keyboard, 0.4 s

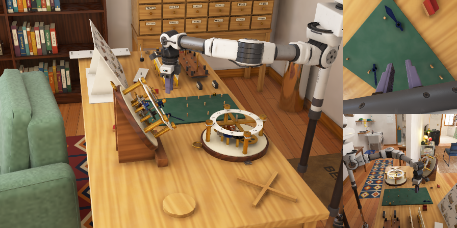R 5 760 1632, 0 100 0, 30 0 95, 25. Base. Camera 848, 1 48 88, 100 -2 0

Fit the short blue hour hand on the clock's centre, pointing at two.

> a57 f22 w31 q20
